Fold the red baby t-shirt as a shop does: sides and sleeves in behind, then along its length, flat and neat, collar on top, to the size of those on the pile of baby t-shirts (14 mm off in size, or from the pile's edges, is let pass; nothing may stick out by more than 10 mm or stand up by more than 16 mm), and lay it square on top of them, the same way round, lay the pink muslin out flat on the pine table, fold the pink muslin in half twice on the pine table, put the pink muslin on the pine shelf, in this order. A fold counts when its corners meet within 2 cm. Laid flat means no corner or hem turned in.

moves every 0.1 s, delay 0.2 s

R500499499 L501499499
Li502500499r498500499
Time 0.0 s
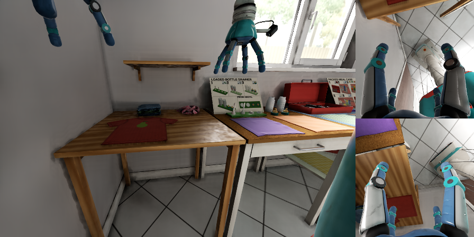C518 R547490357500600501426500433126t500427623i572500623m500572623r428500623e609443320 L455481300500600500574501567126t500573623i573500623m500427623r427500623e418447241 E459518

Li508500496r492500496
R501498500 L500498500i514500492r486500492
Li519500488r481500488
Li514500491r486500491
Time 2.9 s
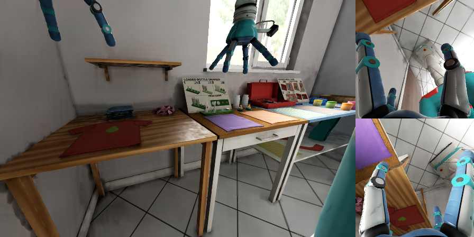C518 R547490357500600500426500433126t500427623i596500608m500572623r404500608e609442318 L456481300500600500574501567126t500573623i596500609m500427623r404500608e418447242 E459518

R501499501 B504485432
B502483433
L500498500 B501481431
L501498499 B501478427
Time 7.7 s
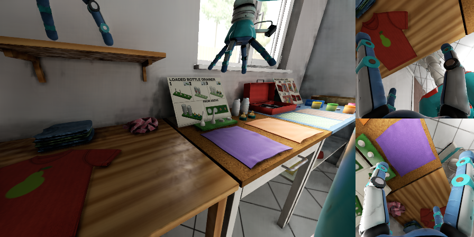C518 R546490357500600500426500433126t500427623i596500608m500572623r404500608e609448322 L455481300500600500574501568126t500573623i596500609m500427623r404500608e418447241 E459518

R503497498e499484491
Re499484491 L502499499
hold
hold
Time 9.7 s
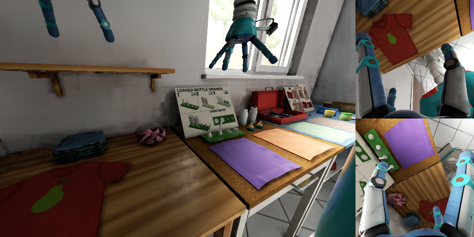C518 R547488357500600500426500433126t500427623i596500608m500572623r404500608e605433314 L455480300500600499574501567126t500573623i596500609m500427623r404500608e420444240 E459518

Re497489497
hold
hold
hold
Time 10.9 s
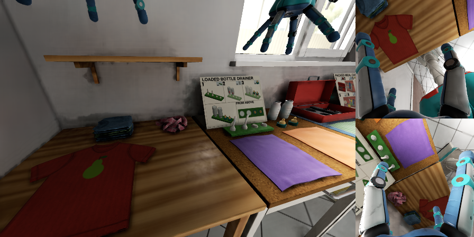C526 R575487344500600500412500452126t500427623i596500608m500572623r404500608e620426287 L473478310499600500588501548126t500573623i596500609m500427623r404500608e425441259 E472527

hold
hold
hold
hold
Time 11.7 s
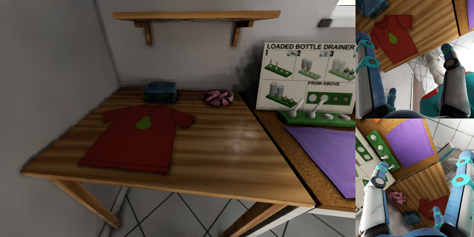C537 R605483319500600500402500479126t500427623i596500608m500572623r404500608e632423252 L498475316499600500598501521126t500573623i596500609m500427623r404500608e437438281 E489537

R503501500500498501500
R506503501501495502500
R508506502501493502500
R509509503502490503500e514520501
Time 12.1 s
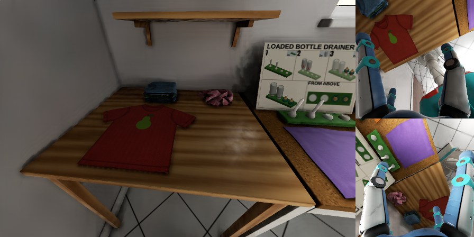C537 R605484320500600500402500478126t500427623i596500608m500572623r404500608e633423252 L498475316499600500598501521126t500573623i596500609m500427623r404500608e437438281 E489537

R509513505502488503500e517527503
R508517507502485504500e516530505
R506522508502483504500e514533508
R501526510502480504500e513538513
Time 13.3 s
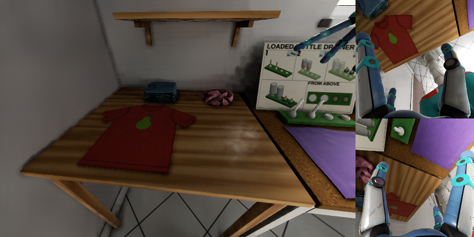C537 R597516334483599499461492408126t500427623i596500608m500572623r404500608e641467271 L498475316499600500598501521126t500573623i596500609m500427623r404500608e437438281 E489537

R436526513507454499500e464529540
R436525508506452499500e461523537
R439523503505453499500e460518533
R442520500505455499500e460514529
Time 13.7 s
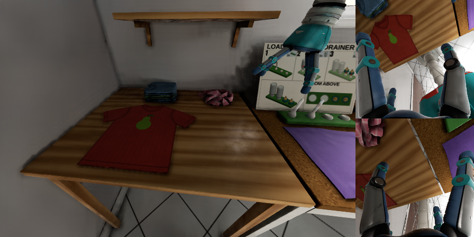C537 R572529341485599496525500403126t500427623i596500608m500572623r404500608e628481289 L498475316499600500598501521126t500573623i596500609m500427623r404500608e437438281 E489537

R447517497505457499500
R450514495505459498500
R455511494505463498500
R461509493505468498500
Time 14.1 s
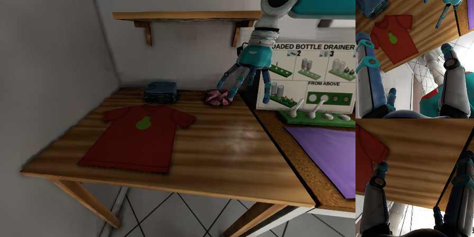C537 R547539341491599494580504440126t500427623i596500608m500572623r404500608e611487301 L498475316499600500598501521126t500573623i596500609m500427623r404500608e437438281 E489537

R466507493504472498500
R472505494503476498500
R478503495503481498500
R485502495502486498500
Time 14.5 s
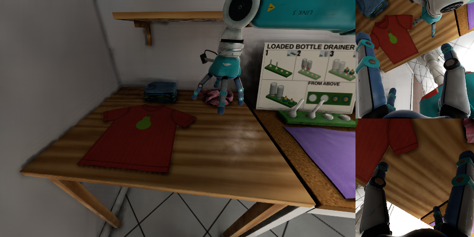C537 R530544339497600497599503486126t500427623i596500608m500572623r404500608e596490307 L498475316499600500598501521126t500573623i596500609m500427623r404500608e437438281 E489537

R491500496501492499500
hold
hold
hold
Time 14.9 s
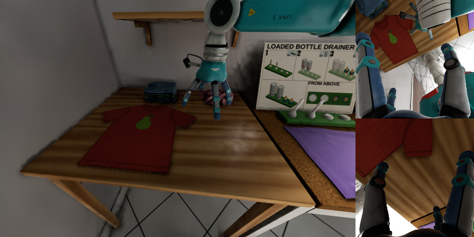C537 R523545337500600500600500508126t500427623i596500608m500572623r404500608e590490309 L498475316499600500598501521126t500573623i596500609m500427623r404500608e437438281 E489537

hold
hold
R500497499
hold
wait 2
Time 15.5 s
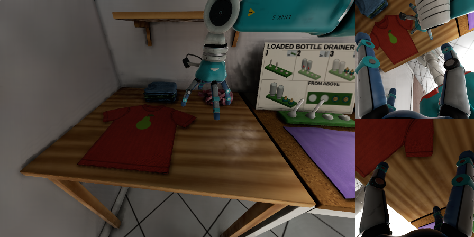C537 R523545337500600500600500508126t500427623i596500608m500572623r404500608e590490309 L498475316499600500598501521126t500573623i596500609m500427623r404500608e437438281 E489537

R500499500t500502500m500499500 L499504498500496500500t500498500m500502500
R499500501500499500500t500505502i499500501m500492503r501500501 L498511498500492500500t500495502m500508503r501500501
R498501502t500503500i501500500m500497500r499500500 L497518498500487500500t500497500m500503500r500500501
R498501504501499500500t500505501i499500501m500492502r501500501 L497522497500484500500t500495501m500508502r501500501
R498502505t500515503i497500502m500478504r503500502 L497525496500483500500t500485503i498500502m500522504r503500503
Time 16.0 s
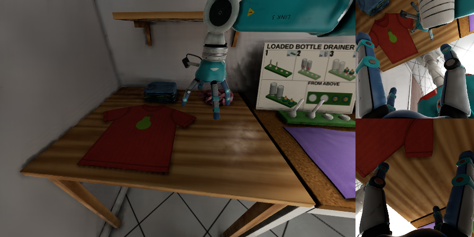C537 R522545337500600500600500508126t500429624i596500609m500571624r404500609e589490309 L497477316499600500596501526126t500571624i596500609m500430624r404500608e435439281 E489537

R497502505t500503499i500500499m500499498r500500499 L496525496500483500500t500497499i500500499m500502499r500500499
R497503505500499500500i502500498m500503497r498500498 L496526496500482500500
R497503504t500497497m500507496 L496526495500482500500t500503497m500493496r498500498
R497503505t500502499m500500498 L497525495501483500500t500498499m500499498
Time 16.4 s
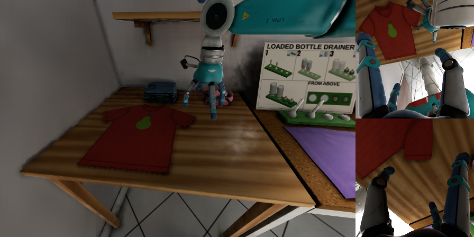C537 R521547340500600500600500509103t500440626i593500612m500556627r407500612e587490310 L496488315499600500587501549102t500560626i595500610m500444627r406500611e432444283 E489537

R497503505501499500500t500505500m500497500 L497526495501483500500t500495500m500502499
R497503505t500506500m500496500 L497526495500483499500t500493500m500504500
R497504505500499500500m500495500 L497527494500483499500t500495500m500504500
R497504506 L497527494500483500500t500498500m500504500
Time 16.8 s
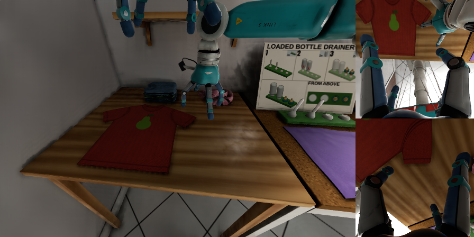C537 R520549342500600500599500511109t500439623i594500611m500561623r406500611e585491310 L494500313499600500571500570109t500561623i593500611m500439623r407500611e428449284 E489537

R497504506500499500500t500505500m500492500 L497527494500483500500t500495500m500508500
R497504505t500509500m500495500 L496526494500483500500t500492500m500510500
R496505505500499500500t500509500m500492500 L496526493500482500500t500495500i502500498m500510500r498500498
R496505506500498500500t500507500m500495500 L496527492500482500500t500502500i503500497m500502500r497500497
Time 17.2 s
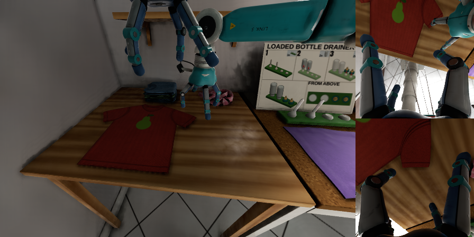C537 R519551345500600500599500512098t500444623i594500611m500555623r406500611e582492310 L493512311500600500551500586098t500556623i593500612m500444623r407500611e425454284 E489537

R497505507t500505500m500492500 L496527492500483500500t500496500m500505500
R497506506501498500500t500505500m500495500 L496528492500483500500t500492500m500505500r497500497
R496506506t500506500m500492500 L497527492500483500500t500489500i504500496m500509500
R496506506500499501500t500504500m500490500 L497528491500483500500t500492500m500510500
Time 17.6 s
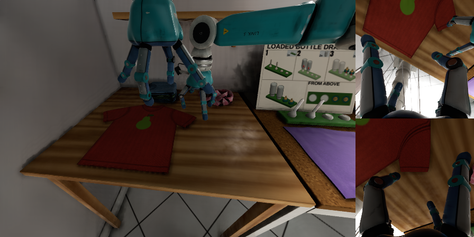C537 R517554347500600500599500514080t500454623i594500610m500548623r406500610e579492311 L491524308500600500527500596086t500551623i592500612m500452623r407500611e423460285 E489537

R496506507500499501500t500508500 L498530491500483500500t500489500
R497507507500498500500t500505500m500495500 L498531492500482500500t500497499m500504499
R496507506t500508500m500495500 L499532493500482500500t500489497i502500498m500516496r499500499
R496508505m500495500 L499533494500483500500t500495500i504500496m500505500r496500497
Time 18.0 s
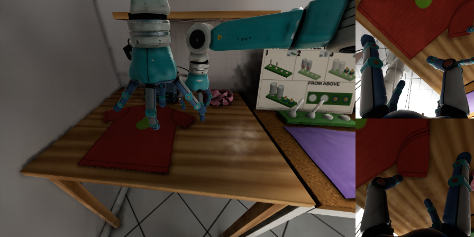C537 R515557351500600500599500516064t500461623i594500610m500538623r406500610e575493310 L490537305500600500502500600063t500539623i592500612m500462623r407500612e422467285 E489537

R496508506501499500500t500505500m500495500 L499535494500483500500t500493501m500503501
R497508506t500505500m500495500 L500535494500484500500t500498502m500502502
R497507505t500505500m500495500 L500532495500485500500t500496501
R498505503500499500500t500505500m500495500 L500525496501489500500t500496500m500505500
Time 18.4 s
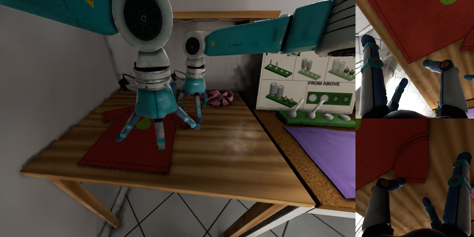C537 R514561353500600500598500518051t500469623i594500610m500533623r406500610e571495310 L489552302500600500476500597047t500530623i592500612m500470623r406500611e423476284 E489537

R498503502t500504499m500494499 L500517497501492500500t500492498i503500497m500509497r499500499
Rt500511496i499500500m500483494r501500500 L500508498t500498500i504500496m500502500
R500499500t500503499i502500499m500495498r498500499 Li503500497r498500498
Rt500498501i503500497m500503501r497500497
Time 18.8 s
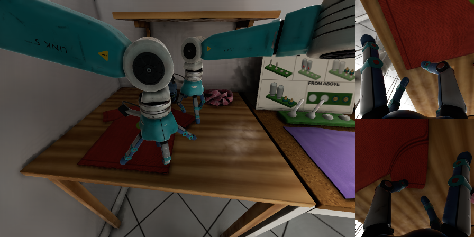C537 R512564355500600500598500519039t500474623i595500610m500527623r405500610e567496310 L489563301500600500459500591037t500525623i592500612m500475623r405500610e424484283 E489537

Ri503500497m500507503r497500497 Lt500501500
hold
hold
L500498499
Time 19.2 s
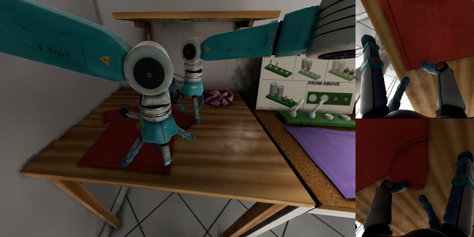C537 R512564355500600500598500519034t500476623i596500609m500523622r404500609e567496310 L489564300500600500458500591036t500525623i592500612m500475623r406500610e424484283 E489537

L500497499
hold
hold
L500499499
hold
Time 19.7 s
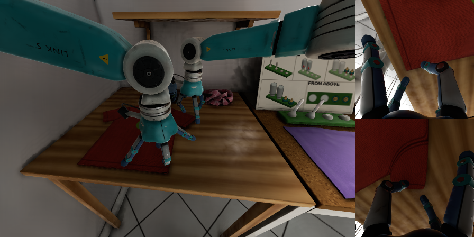C537 R512564355500600500598500519036t500475623i596500608m500525623r404500608e567496310 L489564300500600500458500591037t500525623i592500613m500475623r406500610e424484283 E489537

R500500499 L500501499
R500503499 L500503499
R499507499 L500507499
R499509500 L500510500
R499510499 L499512500
R499511499 L499511500500499500500
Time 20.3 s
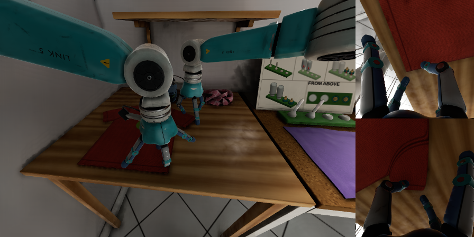C537 R512566356500600500598500519036t500475623i596500608m500525623r404500608e566496309 L489566300500600500458500591037t500525623i592500613m500475623r406500610e424485282 E489537

R499509499500501500500 L500509500
R500506500 L500507500
R500503500 L500504499
hold
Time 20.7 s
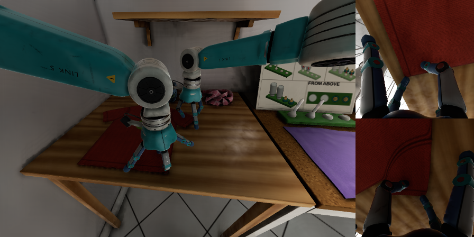C537 R512571356500600500598500519036t500475623i596500608m500525623r404500608e564498308 L489571301500600500458500591037t500525623i592500613m500475623r406500610e425488282 E489537

hold
R500498499
hold
R500499499 L500499500
R500501499 L500501500
R500503499 L500503499
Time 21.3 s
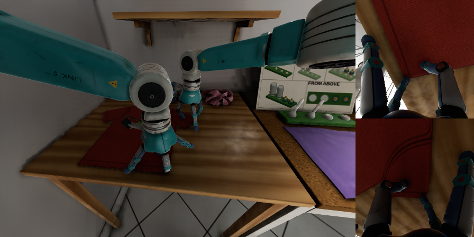C537 R512572356500600500598500518036t500475623i596500608m500525623r404500608e563499308 L489572301500600500458500591037t500525623i592500613m500475623r406500610e425489281 E489537

R500503499 L500504499
R500502499 L500503499
Rt500499500
hold
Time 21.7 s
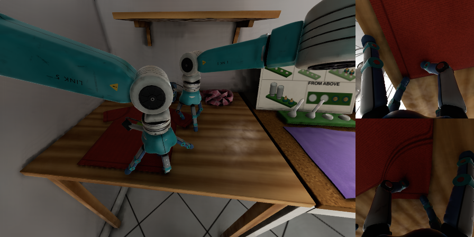C537 R512573356500600500598500518036t500475623i596500608m500525623r404500608e562499308 L489574301500600500458500591037t500525623i592500613m500475623r406500610e426490281 E489537

Rm500501501
R500501499t500499501
hold
hold
Rm500502501
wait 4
Rt500498501m500502502
Lm500499500
Rm500503502
L500500500
Rt500498500m500503501 L501501500
hold
L500501499
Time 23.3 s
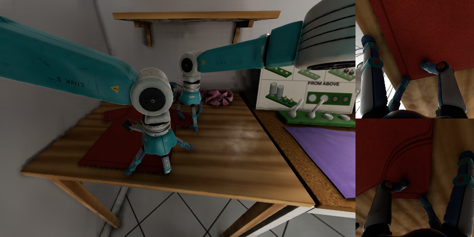C537 R512573356500600500598500518036t500475623i596500608m500524623r404500608e562499308 L489574301500600500458500591037t500525623i592500613m500475623r406500610e426491281 E489537

Rm500504501
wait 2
R499502499t500502500m500500501 L500501500t500498500i505500496m500502501r498500498
Rt500508497i499500501m500489496r501500501 L499501501t500492497i504500497m500511496r499500499
R498501499t500517492i496500503m500476488r504500503 L499501502t500482492i501500499m500525488r501500501
R498501498t500524486i495500504m500466478r505500504 L499501502t500475485i497500503m500534477r504500503
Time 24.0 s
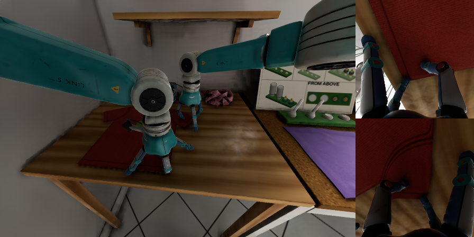C537 R512573356500600500598500518037t500475623i596500608m500525623r404500608e562500308 L489574301500600500458500591036t500525623i592500612m500475623r406500610e426491281 E489537

R498499498t500520488i495500504m500473481r505500504 L500499501t500479488i495500504m500527481r505500504
R498498499t500512494i495500504m500484491r505500504 L500498501t500487493i495500504m500516490r506500504
R497498499i495500504r505500504 L499498501i494500504r505500504
Rt500514492i494500504m500482488r506500504 L499498501t500485491m500519487r506500504
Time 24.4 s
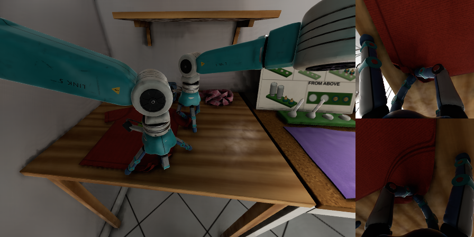C537 R511574355500600500598500518000t500491616i592500612m500504613r408500612e561500307 L488575302500600500458500591000t500509616i592500613m500495614r409500613e426491281 E489537

R499498499t500518490i494500504m500480487r506500504 L499498501t500483490i498500501m500520487r506500504
R498498499t500517491i494500503m500482489r506500503 L499498501r503500502
Rt500517491i494500503r506500503 L499499501t500482490m500520487r502500501
R498499499t500518490i494500503m500481487r506500503 L499499502t500480488i503500498m500522484
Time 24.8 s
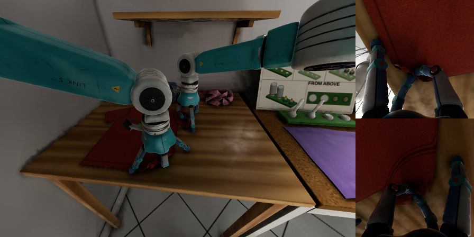C537 R510574355500600500598500518000t500490619i585500617m500503615r415500617e561500307 L488575302500600500458500591000t500509619i583500619m500496616r416500618e426491281 E489537

R498500499 Lt500480486m500523482
R498500498t500520486i496500502m500477482r504500502 L500499501t500479485m500526480r502500501
R498500498t500521484i497500502m500474478r503500502 L499500502t500479483m500527478r503500501
R498500498t500522483m500473477 Lt500478483
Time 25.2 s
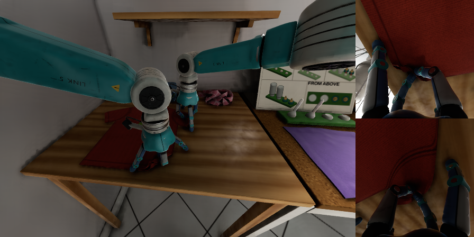C537 R509574355500600500598500518000t500492622i579500620m500504618r421500620e559500307 L488575303500600500458500591000t500508621i581500620m500495618r418500619e425491281 E489537

Ri498500501r502500501 Lm500527477r503500501
Lr504500502
R499500499
hold
